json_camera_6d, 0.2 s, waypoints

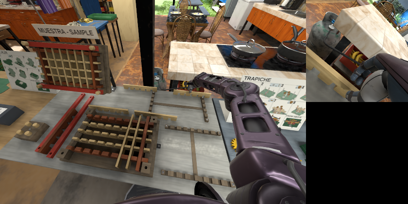R 271 -86 788, 0 65 76, 15 -75 64, 19, tips 12 24 105, 20 55 105, 5 55 106, -8 34 56, -18 33 50. Base. Camera 604, 0 -64 -76
{"arm": {"position": [0.271, -0.086, 0.788], "rotation": [-0.989, -0.114, 0.097, 0.150, -0.754, 0.640], "gripper": 0.019, "thumb": [0.012, 0.024, 0.105], "index": [0.020, 0.055, 0.105], "middle": [0.005, 0.055, 0.106], "ring": [-0.008, 0.034, 0.056], "little": [-0.018, 0.033, 0.050]}, "base": [0.000, 0.000, 0.000]}

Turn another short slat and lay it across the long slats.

{"arm": {"position": [0.272, -0.078, 0.798], "rotation": [-0.991, -0.102, 0.090, 0.136, -0.760, 0.635], "gripper": 0.019, "thumb": [0.012, 0.024, 0.105], "index": [0.020, 0.056, 0.105], "middle": [0.005, 0.056, 0.106], "ring": [-0.008, 0.034, 0.055], "little": [-0.018, 0.033, 0.050]}, "base": [0.001, 0.000, 0.000]}
